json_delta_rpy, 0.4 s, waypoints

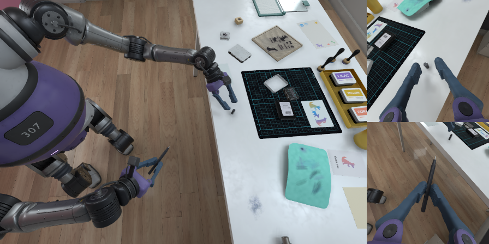R 517 180 95, -4 78 -62, 100 4 -2, 7. L 568 560 70, 77 -5 -64, -6 -100 0, 32. Camera 669 141 706, -27 33 -91, 76 65 0

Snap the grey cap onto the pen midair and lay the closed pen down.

{"right": {"position": {"x": -2.4, "y": -6.1, "z": -2.2}, "rotation": {"roll": 0.5, "pitch": 3.7, "yaw": -1.1}, "grip": 0.00}, "left": {"position": {"x": 0.8, "y": 9.0, "z": -9.9}, "rotation": {"roll": 0.1, "pitch": -0.2, "yaw": 3.5}}}
